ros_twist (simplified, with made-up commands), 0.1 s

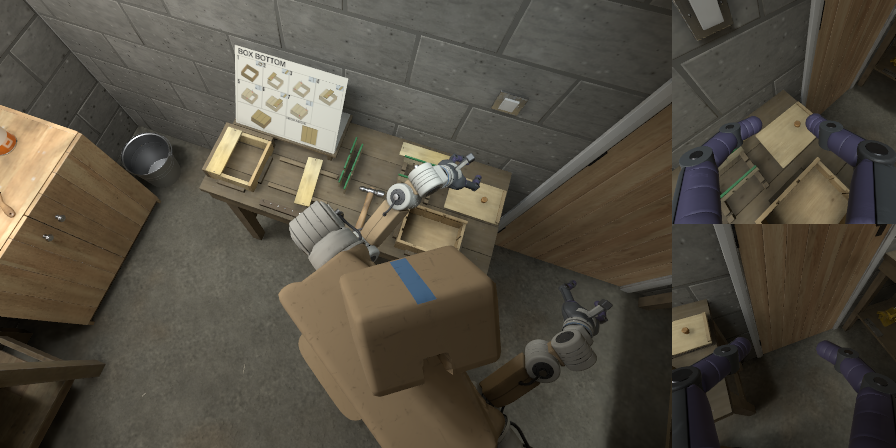R 514 -212 373, 81 12 -57, 14 -99 0, 59, tips 0 -38 146, 0 38 147. L 522 230 383, 81 -12 -57, -14 -99 0, 39, tips 0 28 146, 0 -28 146. Base. Camera -82 67 1385, 18 26 -95, 80 -60 -1

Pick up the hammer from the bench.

right_twist: {linear: {x: 0.000, y: -0.006, z: -0.001}, angular: {x: 0.00, y: 0.00, z: 0.00}}
right_gripper: {position: 0.059}
right_thumb: {thumb_x: 0.000, thumb_y: 0.000, thumb_z: 0.000}
right_index: {index_x: 0.000, index_y: 0.000, index_z: 0.000}
left_twist: {linear: {x: 0.000, y: -0.006, z: 0.001}, angular: {x: 0.00, y: 0.00, z: 0.00}}
left_gripper: {position: 0.039}
left_thumb: {thumb_x: 0.000, thumb_y: 0.000, thumb_z: 0.000}
left_index: {index_x: 0.000, index_y: 0.000, index_z: 0.000}
cmd_vel: {linear: {x: -0.032, y: -0.144}, angular: {z: 0.50}}
